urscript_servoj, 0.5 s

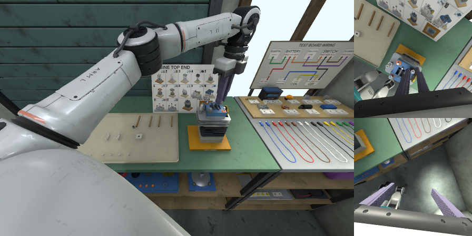R joints -28 129 46 102 -54 93 -142, 405 -302 299, 0 0 -100, 0 -100 0, 128. L joints 106 12 -95 46 -77 99 107, 600 131 229, 0 0 -100, 95 -30 0, 19. Torso joints 390. Base. Head 34 42. Camera 139 47 506, 62 42 -67, 56 -83 0
servoj([-0.4815, 2.2546, 0.8016, 1.7873, -0.9453, 1.6180, -2.4832]) # right
rq_move(0) # right
servoj([1.8449, 0.2041, -1.6631, 0.8092, -1.3515, 1.7288, 1.8731]) # left
rq_move(217) # left
set_torso([0.390])
set_base([0.000, 0.000, 0.0000])
set_head([0.5931, 0.7314])

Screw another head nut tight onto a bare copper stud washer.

servoj([-0.4822, 2.2551, 0.8016, 1.7865, -0.9453, 1.6177, -2.4837]) # right
servoj([1.8516, 0.2029, -1.6810, 0.8084, -1.3363, 1.7215, 2.3548]) # left
rq_move(254) # left
set_base([0.000, 0.000, 0.0003])
